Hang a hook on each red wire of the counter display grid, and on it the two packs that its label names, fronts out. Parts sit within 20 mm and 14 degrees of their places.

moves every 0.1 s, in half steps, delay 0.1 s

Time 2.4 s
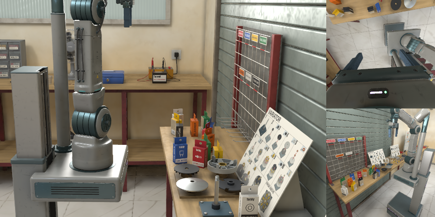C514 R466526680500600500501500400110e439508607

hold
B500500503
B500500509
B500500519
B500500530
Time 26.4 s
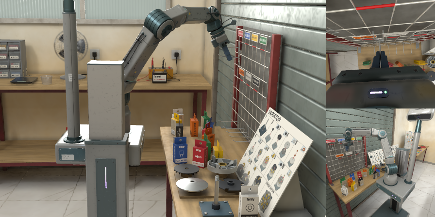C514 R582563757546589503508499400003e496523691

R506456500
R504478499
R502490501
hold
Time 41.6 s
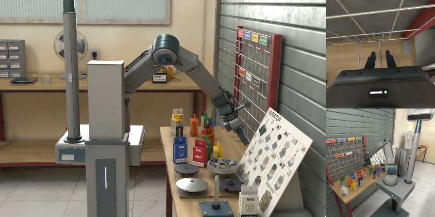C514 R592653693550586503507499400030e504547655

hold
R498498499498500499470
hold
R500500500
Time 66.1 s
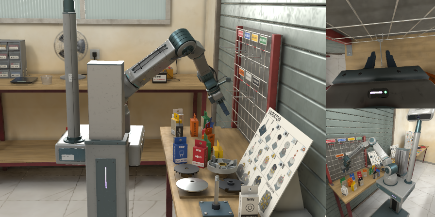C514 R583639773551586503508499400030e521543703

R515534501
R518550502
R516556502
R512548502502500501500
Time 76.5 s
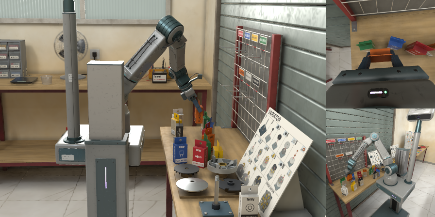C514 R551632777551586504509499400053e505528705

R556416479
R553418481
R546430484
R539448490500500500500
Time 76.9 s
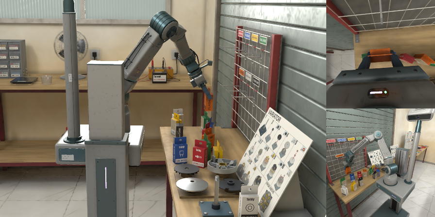C514 R563614773551586503508499400053e500525698

R535470495
R532488499
R522498499
R508500501500500500500
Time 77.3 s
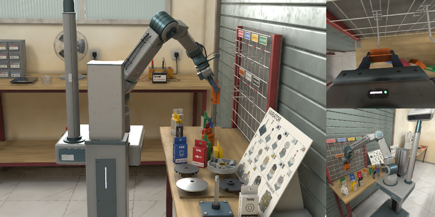C514 R570609772551586503508499400053e502526697

hold
hold
hold
R506504502501502498500
R513508505
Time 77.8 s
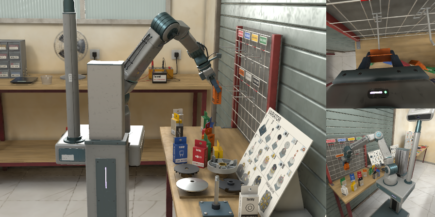C514 R570609772551586503508499400053e503527698

R520510503
R525510500
R527508501
R528510504
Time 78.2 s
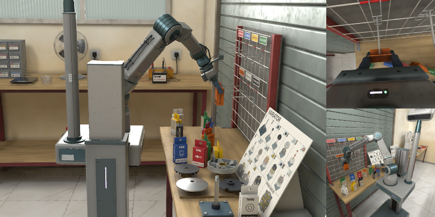C514 R575611772552586503507499400053e507530698

R537508502
R545502503
R549500505
R549500505
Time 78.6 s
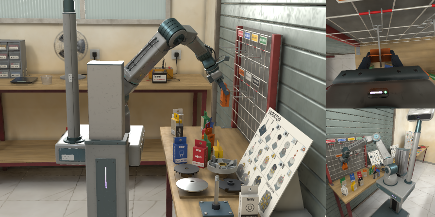C514 R583612773551586503507499400053e512534699

R542502502
R529504502
R515504501
hold
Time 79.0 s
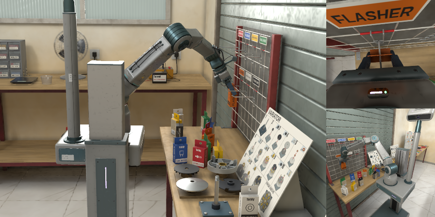C514 R591613774551586503507499400053e516538701

hold
hold
hold
R500500500500500500533
hold
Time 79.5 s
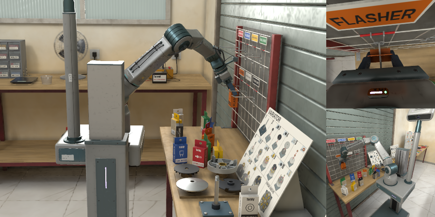C514 R591613774552586503507499400055e516538701

hold
hold
hold
hold
R485496499
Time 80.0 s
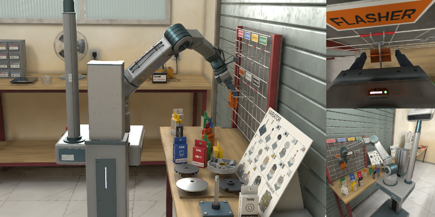C514 R591613774552586503507499400086e516538701

R471494498
R448494497
R437494493501500498500
R445494489499494491500
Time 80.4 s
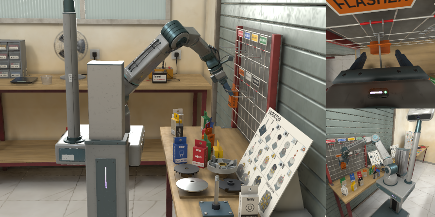C514 R582612773552585503507499400086e510533699

R461496484498488482500
R473500476499476474500
R475502464498464470500
R472504452493452472500
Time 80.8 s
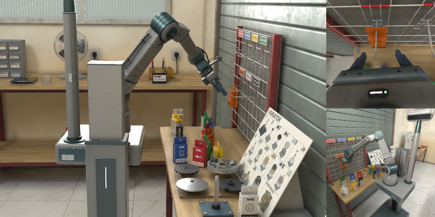C514 R575612768565575512523495403086e498524695

R472510448486446478500
R473514444478446484500e445476464
R475516445469448485500e451480476
R477516450463452485500e456482491
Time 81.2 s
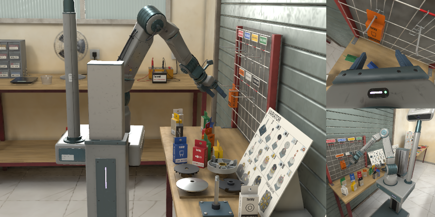C514 R569614756567569527556476421086e486519687

R481516451458456487500e459482507
R483514452453460488500e461478527
R484516454451464489500e462478542
R486518455451466495500e464480553
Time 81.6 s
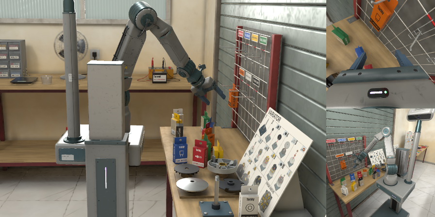C514 R565618746565572524573450454086e478515691

R488518456451466500500e469484551
R489514464460470505500e479488541
R491514471468476508500e490496522
R493512476474480508500e503502497
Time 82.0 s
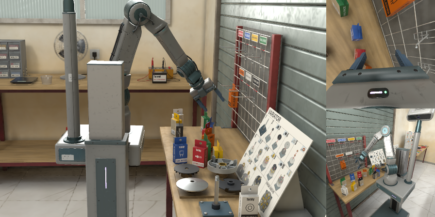C514 R563621738559579515581442486086e473512700

R492514474473480510500e516508465
R490516469467474516500e530516438
R487520464464468523482e538524427
R484522461466462530500
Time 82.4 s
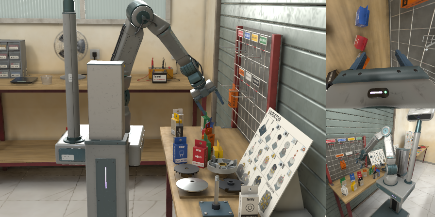C514 R561624732548588506587452514078e479515689

R484524461469456534500
R484524461477454534500
R486522461487452538500
R485522463495452539500
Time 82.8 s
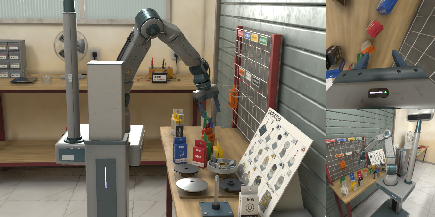C514 R557629724522597502585479548068e490526671

R484522467501452539500
R486524474506456536500
R488524479510464533500
R493526485509476522500
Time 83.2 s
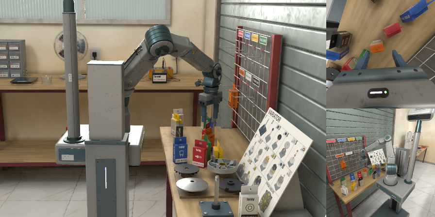C514 R554634717494599509569498572068e500542656

R494524492506486513500
R497516497502494505500
R499506497501498503500
hold
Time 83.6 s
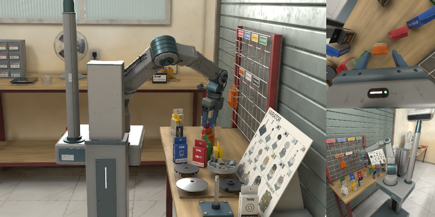C514 R554638716487599511564500577068e502547653

R500500500
hold
hold
hold
R501522498
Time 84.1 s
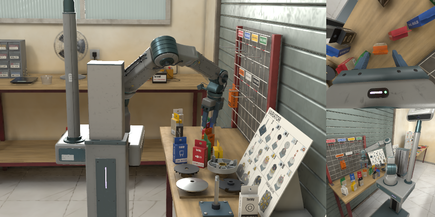C514 R554638716487598511564500577068e502547653

R503546499
R502564501499500502500
R502568501497500501497
R500560500
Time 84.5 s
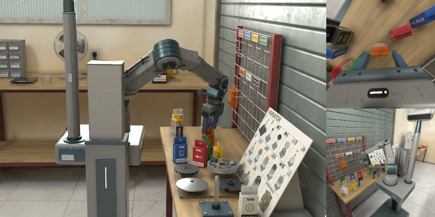C514 R554648716486598511564500577068e508553653

R500544500501500498497
R500524500
R500508500500500500497
hold
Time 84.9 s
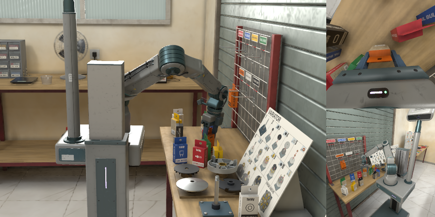C514 R554656716487599511564500577059e510556653

R500500500500500500497
hold
R498500499500500500497
hold
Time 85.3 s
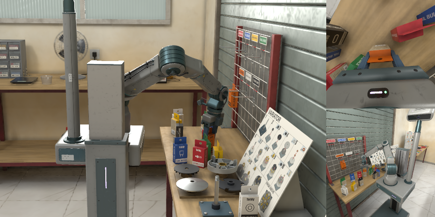C514 R554656716487598511564500577054e510556653

R500500500500500500497
hold
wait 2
R499476502500502500500
R501450504500506500500
